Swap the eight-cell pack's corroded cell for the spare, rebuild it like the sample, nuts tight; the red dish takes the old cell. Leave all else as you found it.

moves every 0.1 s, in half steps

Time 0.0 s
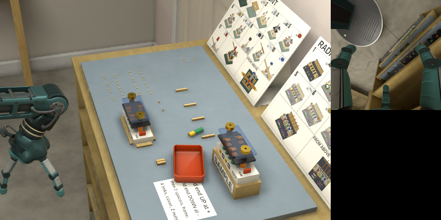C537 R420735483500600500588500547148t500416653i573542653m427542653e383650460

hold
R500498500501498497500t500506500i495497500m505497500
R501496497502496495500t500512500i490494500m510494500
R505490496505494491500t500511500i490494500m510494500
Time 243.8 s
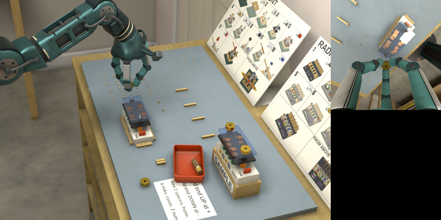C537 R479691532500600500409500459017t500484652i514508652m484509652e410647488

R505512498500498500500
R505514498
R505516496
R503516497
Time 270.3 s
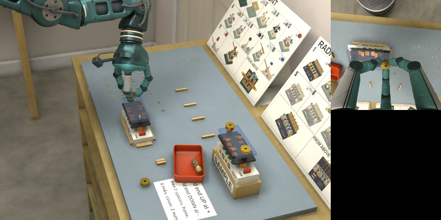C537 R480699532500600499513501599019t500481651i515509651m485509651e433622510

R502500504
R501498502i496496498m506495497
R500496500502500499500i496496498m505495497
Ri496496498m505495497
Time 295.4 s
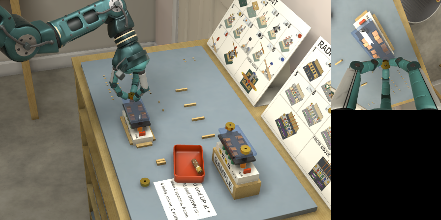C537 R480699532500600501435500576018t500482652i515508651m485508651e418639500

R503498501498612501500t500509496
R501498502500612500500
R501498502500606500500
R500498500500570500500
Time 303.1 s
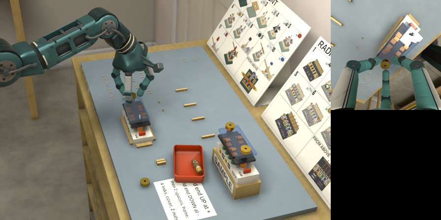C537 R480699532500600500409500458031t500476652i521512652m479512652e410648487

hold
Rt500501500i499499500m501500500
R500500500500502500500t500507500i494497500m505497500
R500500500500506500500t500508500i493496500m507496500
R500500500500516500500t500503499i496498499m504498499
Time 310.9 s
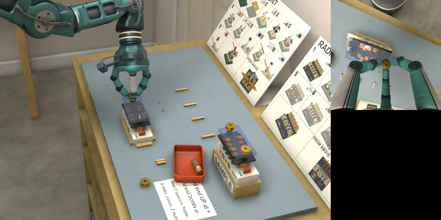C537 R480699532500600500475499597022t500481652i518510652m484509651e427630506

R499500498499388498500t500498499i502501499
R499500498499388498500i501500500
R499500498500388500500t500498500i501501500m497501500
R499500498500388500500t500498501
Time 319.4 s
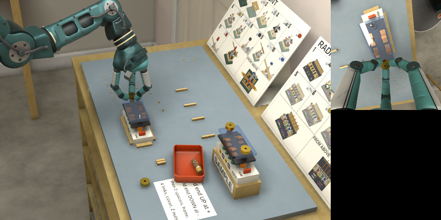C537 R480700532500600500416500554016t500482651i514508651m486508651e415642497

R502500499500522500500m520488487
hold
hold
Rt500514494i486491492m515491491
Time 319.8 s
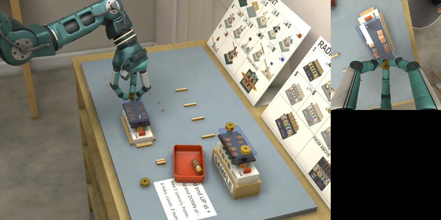C537 R480700532500600500418500557017t500482652i514508651m486508651e416641498

R501498497500498500500t500505498i495497497m505497497
R501498497500494500500t500499500i501500500m499500500
R501498497500484500500t500499500i501501500
R501498497501456502500t500498500i501501500m499501500
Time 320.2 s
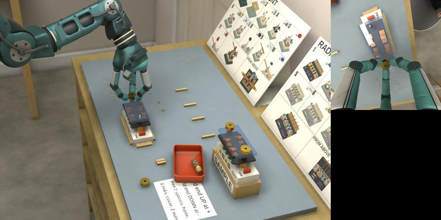C537 R480699532500600499413500549021t500480652i516509651m484509652e415642497

R499498498501428502500t500498500i501501500m499501500
R499498498500414500500t500497499i502501499m498501499
R500500500502412499500t500499499
R500500500502412499500i501501500
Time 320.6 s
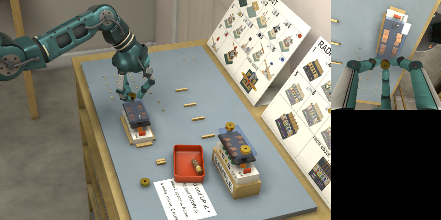C537 R480699532500600500401500488025t500478651i517510650m482510651e411646490

R500500500502416499500t500499501i502501501m498501501
R502500499500448500500i503502501m498501501
R502500499500482500500i503502501m497501501
Rt500499500i502501501m498501501
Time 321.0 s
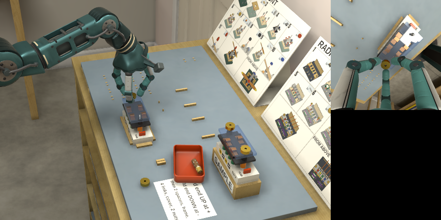C537 R480699532500600500409500458030t500477652i520512652m480511652e410648487

Rt500499500
Rt500502501i499499501m501499501
Rt500508500i494496500m507496500
R499502498500502500500t500509500i492496500m508496500
R500502500500506500500t500505498i492496497m508496497
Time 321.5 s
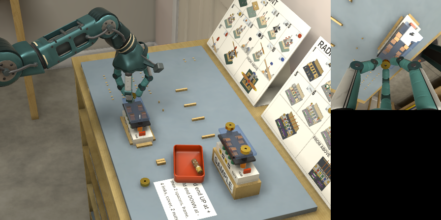C537 R480699532500600500409500458021t500482653i516509653m484509653e410648487

R500504500500514500500t500510494i487492492m514492492
R500504500500544500500t500517490i479488486m521488485
R500502500500574500500t500518490i479488486m521488485
R500502500498586501500t500517491m520488487
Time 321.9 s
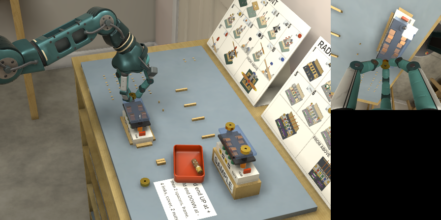C537 R480700532500600501401500488017t500482652i514508651m487508651e410647489

R502502499498586501500i481489488
R502502499500566500500i479488487m519489488
R499500498500544500500
R497500499500534500500
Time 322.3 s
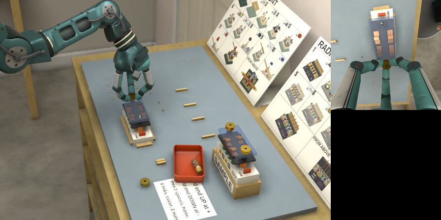C537 R481700532500600500406500535017t500484651i515509651m486508651e414644495

R498500501500532500500
R499500503500530500500t500515492i480488487m521487486
R501500502500528500500
R502500504500518500500
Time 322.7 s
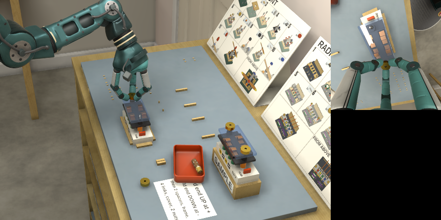C537 R480700531500600500416500555017t500484651i514508651m485509651e416642497

hold
R500500500500500500500
hold
hold
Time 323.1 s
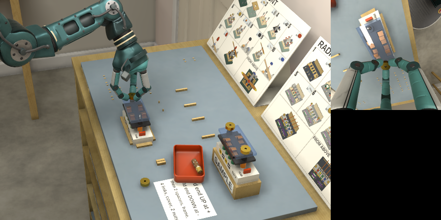C537 R480700531500600500417500556017t500484651i514508651m484509651e416641498

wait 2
Rt500514493i482490489m521487487
Rt500507497i491495495m511493495
Rt500499500i499500500m501500500
Ri501500500m499500500
Rt500499500i501501500m499501500
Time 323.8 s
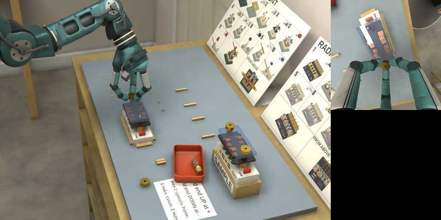C537 R480700531500600500417500556020t500482651i515509651m483510652e416641498

R500498500t500499499i501501499m498501499
R500494500t500497500i502501500m497501500
R502488499t500493500i506503500m495503500
R502484495t500494501i506503501
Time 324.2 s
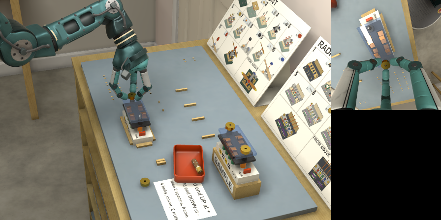C537 R480698531500600500418500557027t500478651i518510651m480511652e416641498

R503482483t500496501
R504482470
R508484450t500499501
R513488431501498502500
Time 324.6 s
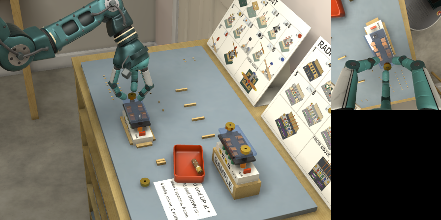C537 R482695525501600500418500557035t500474652i522513652m477513652e415643494

R518496413500492504500
R523502404501488506500
R525508399501484508500
R524512397502480510500
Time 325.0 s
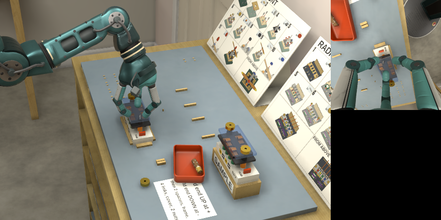C537 R486695505496600501413496550035t500474653i522513652m477513652e415646484

R524516397503478507500
R522520398502478504500
R519526400502478499500
R514532404501480497500
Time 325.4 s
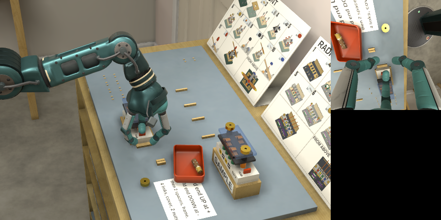C537 R491699483492600502407492535035t500474653i522513652m477513652e415648474

R508538415499480494500
R504542430500482489500
R500540452499486487500
R498532470498488490500
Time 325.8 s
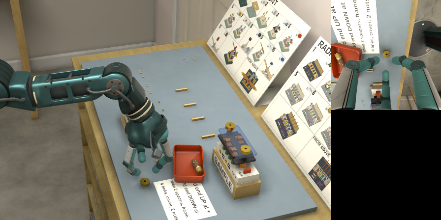C537 R492708467498600501403497522035t500474653i522513652m477513652e410650468

R498518486498494495500
hold
hold
hold
hold
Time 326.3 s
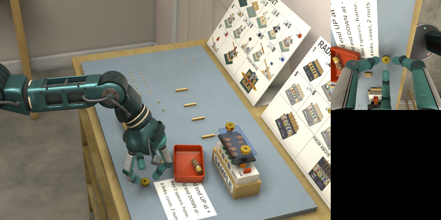C537 R492710466500600500402500520035t500474653i522513652m477513652e408651467

R500502500t500501500i500500501m501499501
R500506500500498500500t500505498i495497498m505497498
R500512500t500501500i499500500m501499500
R499516498
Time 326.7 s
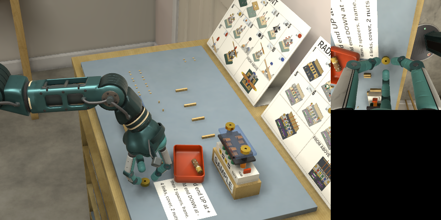C537 R492712465500600500402500519030t500476652i520512651m480512652e408651467

R499518498
R498518501
R498516501
R500512500
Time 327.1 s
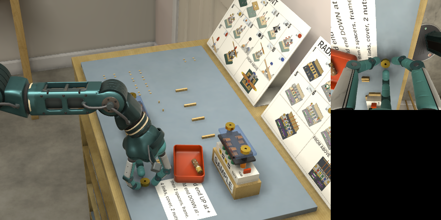C537 R492715465500600500402500519032t500475652i521512652m479512652e408651467

R500508500
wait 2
Rt500503500i498499500m502499500
Rt500508500i494496500m507496500
R500500500t500502500i499499500m501499500
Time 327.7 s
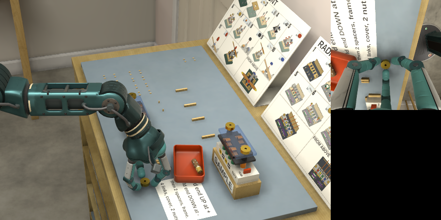C537 R492716465500600500402500519027t500478653i519511652m481511652e409651467

Rt500505498i494497498m506497498
Rt500508497i490494496m510494496
Rt500509496i489494495m511494495
hold
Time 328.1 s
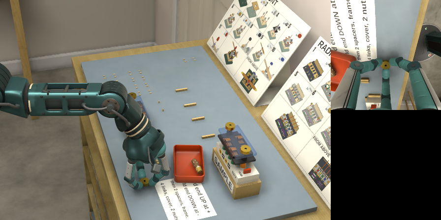C537 R492716465500600500402500519018t500482652i515509651m485508651e409651467

hold
hold
R500498500
R500494500
R500490500
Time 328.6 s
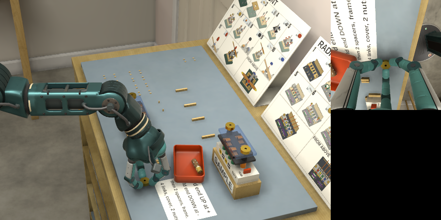C537 R492716465500600500402500519018t500482651i515509651m486508651e409651467

R501484502
R500476504500498500500
R498466510500496500500
R496454520500494500500
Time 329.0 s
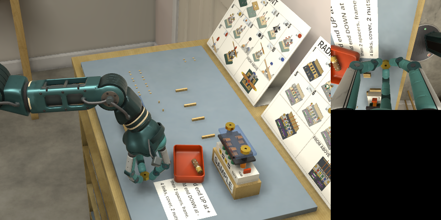C537 R492710466500600500402500517018t500482651i515509651m486508651e408651468

R495446533500492500500
R493442553500486500500
R492444569500482500500
R490452581501478502500
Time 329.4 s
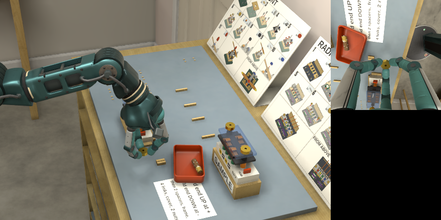C537 R490698477501600500400501508018t500482651i515509651m486508651e407651470

R490460590501476502500
R490470594500476500500
R488478595500476500500
R489486588501476502500
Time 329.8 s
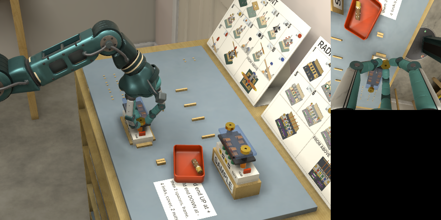C537 R488692497500600500401500490018t500482651i515509651m486508651e409650476

R491492578501480502500
R494496560500484500500
R494498540502488499500
R496500520i492494496m507495496
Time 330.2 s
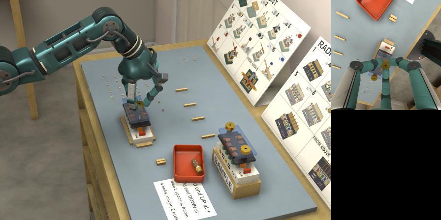C537 R486690510500600499403500477018t500482651i515509651m486508651e410649480

R499500507i492494496m507495496
Ri492494496m507495496
Ri492494496m507495496
Ri492494496m507495496
Ri492494496m507495496
R499502498i492494496m507495496
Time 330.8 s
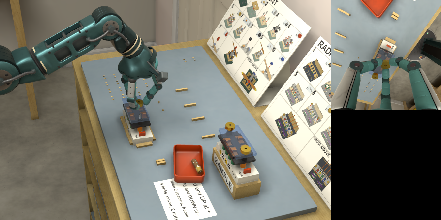C537 R486690511500600500403500477018t500482651i515509651m486508651e410649480

R501504497i492494496m507495496
R501508497i492494496m507495496
R503514497500498500500i492494496m507494496
R503518497i492493496m507494496
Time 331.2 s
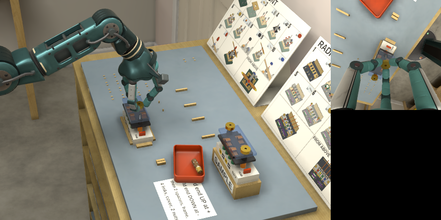C537 R486692511500600500403500476018t500482651i515509651m486508651e410649480

R503518497i492493496m507494496
R501518497i492493496m507494497
R501516497i492493495m507494496
R501512497i493493495m507494496
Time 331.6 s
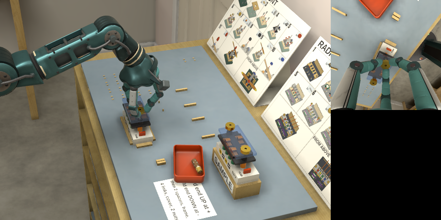C537 R487696510500600500403500476018t500482651i515509651m485508651e410649480

R500510500i493493496m507494496
R500508500i493493496m507494496
R500508500i493493496m507494496
R500510500i493493496m507494496
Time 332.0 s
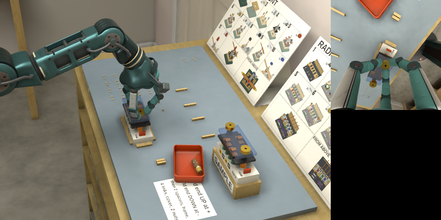C537 R487697510501600500403501476018t500482651i515509651m486508651e410649479

Ri493493496m506494497
Ri493493496m506494497
Ri493493496m506494497
Ri493493496m506494497
R498506501i493493496m506494497
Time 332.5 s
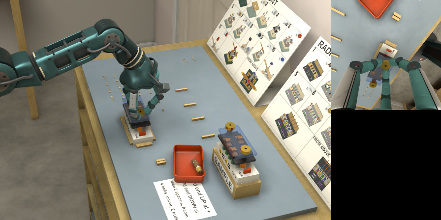C537 R487698510501600500403501476018t500482651i515509651m486508651e410649479

R498504501498498501500i493493496m506494497
R498500501i493493496m506494497
R496492502499500503500t500508497i493493496m506494497
R495484502i493493496m506494497
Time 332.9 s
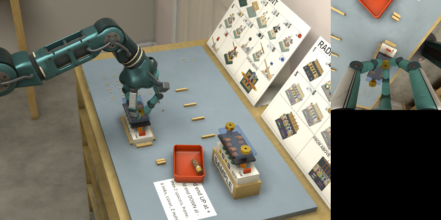C537 R486697510500600500403500475018t500482651i515509651m485508651e410649480

R495476504i493493496m506494496
R495476504500502500500i493493496m507494496
R497478503i493493496m507494496
R499484503i493493496m506494497
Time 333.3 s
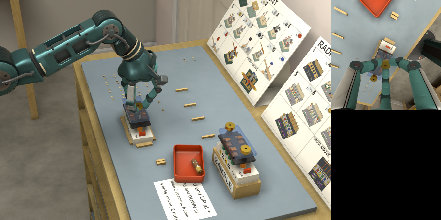C537 R486692511500600500403500476018t500482652i515509651m485508651e410649480

Ri493493496m506494497
Ri493493496m506494497
Ri493493496m507494496
Ri493493496m507494496
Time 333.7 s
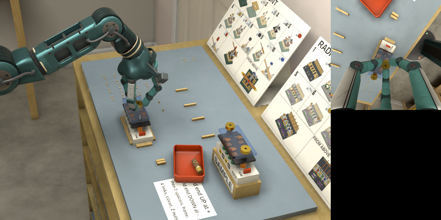C537 R486691511500600500403500476018t500482652i515509651m485508651e410649480

R499502498i493493496m507494496
R501504497i493493496m506494496
R502508499i493493496m506494496
R504512498i493493496m506494496
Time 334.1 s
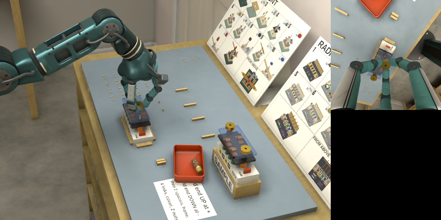C537 R486692511500600500403500476018t500482652i515509651m485508651e410649480

R504514498i493493496m506494497
R503516497i493492496m506494497
R503516497i493492496m506494497
R502514499i493492496m506493496
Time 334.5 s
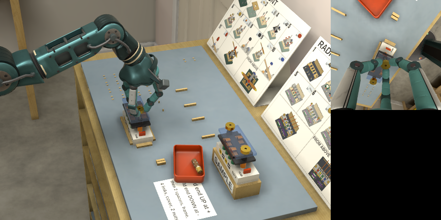C537 R487696510499600500403499476018t500482652i515509651m485508651e410649480

R502512499i493492496m506493496
R500510500i493492496m506493496
R500508500i493492496m506493497
R500508500i493492496m506494497
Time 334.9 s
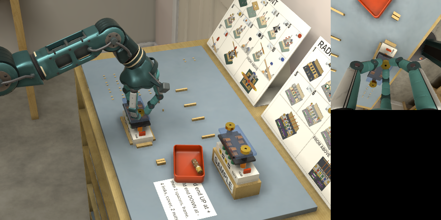C537 R487698510500600500403500476018t500482652i515509651m485508651e410649480

R500506500i493492496m506494497
Ri493492496m506493496
Ri493492496m506493496
Ri493492496m506493496
Ri493492495m506493496
Ri493492495m506493496
Ri493492495m506493496
R502498499i494492496m506493496
Ri494492496m506493496
Ri494492496m506493496
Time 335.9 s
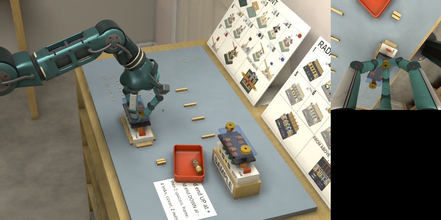C537 R487699510500600500403499476018t500482652i515509651m485509651e410649480

Ri494492496m506493496
Ri494492496m506493496
Rt500509496i492491495m508492495
R502498499500504500500t500510496i491491495m509491495
R502498499500516500500i491491494m509491494
R500498500500552500500i491491494m509491494
R500500500500586500500t500510495i491491494m509491494
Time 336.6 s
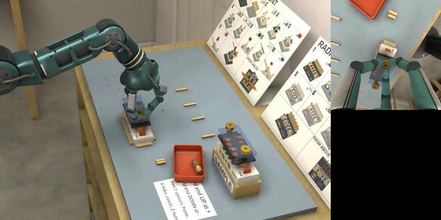C537 R487699510499600500400499494018t500482652i515508651m485508651e410649481

R500498500499602498500i491491494m509491494
R501498502499604498500i491491494m509491494
R503498501500604500500i491491494m509491494
R503498501500604500500i491491494m508491495
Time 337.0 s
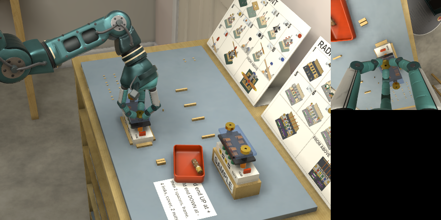C537 R487699510500600501424499564018t500482652i515509651m486508651e417644488

R501498502498604501500i491491494m508491495
R501498502498606501500i491491494m508491495
R501498502500606500500i491491494m508491495
R500498500500598500500i491491494m508491495
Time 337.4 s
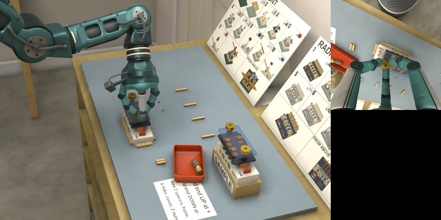C537 R487699510500600500491500600018t500482652i515508651m486508651e429635495

R500498500500560500500i492491494m508491495
R500498500500522500500i492491494m508491495
Ri492491495m508491495
Ri492491495m508491495
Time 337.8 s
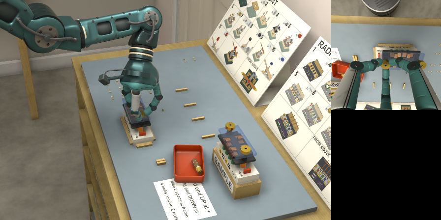C537 R487699510500600500519500598018t500482652i515509651m485508651e433631496

Rt500508496i494493496m506493496
R500498500501498502500t500503499i498498499m502498499
R500498500501496502500t500499500i501500500m499500500
R500498500500494500500t500499500m499501500
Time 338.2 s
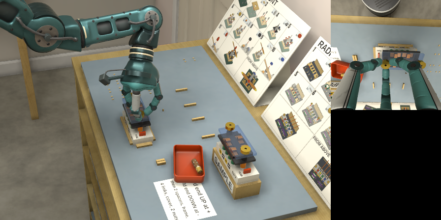C537 R487699510499600500517500598020t500481652i516509651m485509652e433631496

R498498501500484500500t500498500i501501500m498501500
R498500501500450500500t500498500i502501500m498501500
R500502500502414499500t500498500m498501500
R499500498502398499500
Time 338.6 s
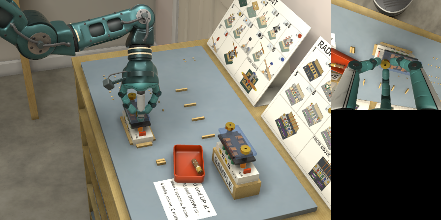C537 R487699511499600501482499598025t500478652i518510652m483510652e428636494

R497500497499396498500
R497500499499396498500t500499500i501501500m498501500
R497500499500394500500t500498500i502501501m498501501
R499500498500394500500i502501501m498501501
